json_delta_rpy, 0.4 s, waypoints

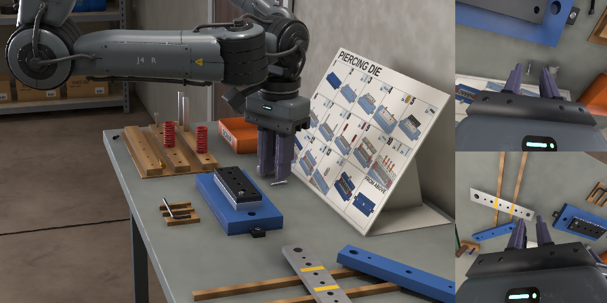R 326 -254 185, 0 0 -100, -50 87 0, 23. L 450 77 62, 0 0 -100, -4 100 0, 37. Base. Camera -58 -1219 605, 28 89 -35, 96 -29 1

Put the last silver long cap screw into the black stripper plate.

{"right": {"position": {"x": -0.4, "y": 0.7, "z": -0.6}, "rotation": {"roll": 0.0, "pitch": 0.0, "yaw": -0.1}}, "left": {"position": {"x": -0.9, "y": -0.7, "z": -49.0}, "rotation": {"roll": 0.0, "pitch": 0.0, "yaw": -4.6}, "grip": 0.21}, "base": {"forward": -0.1, "left": -0.1, "turn_left": 0.0}}
